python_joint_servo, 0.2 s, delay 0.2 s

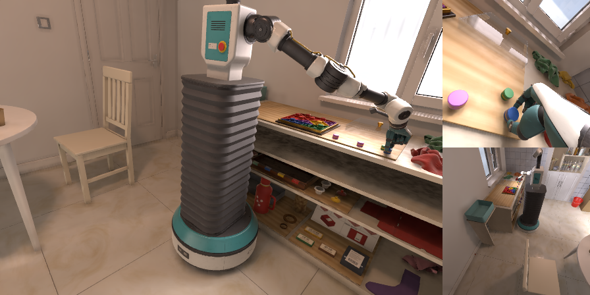R joints 8 61 47 82 -42 -32, 345 -731 840, 1 0 -100, 96 -28 1, 14, tips 15 25 124, 15 66 125, 6 44 71, -10 40 63, -21 39 56. Torso joints 409. Base. Camera -940 -750 1215, 72 57 -40, 65 -76 7
arm.servo_j([0.134, 1.057, 0.822, 1.439, -0.731, -0.563])
arm.gripper.move(0.014)
arm.move_thumb(0.015, 0.025, 0.124)
arm.move_index(0.015, 0.066, 0.125)
arm.move_middle(0.006, 0.044, 0.071)
arm.move_ring(-0.010, 0.040, 0.063)
arm.move_little(-0.021, 0.039, 0.056)
torso.move(0.409)
base.move(0.000, 0.000, 0.000)

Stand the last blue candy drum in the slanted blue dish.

arm.servo_j([-0.203, 1.225, 1.250, 1.373, -0.594, -0.104])
arm.gripper.move(0.000)
arm.move_thumb(0.016, 0.033, 0.123)
arm.move_index(0.016, 0.058, 0.123)
arm.move_middle(0.007, 0.044, 0.066)
arm.move_ring(-0.010, 0.041, 0.059)
arm.move_little(-0.021, 0.040, 0.053)
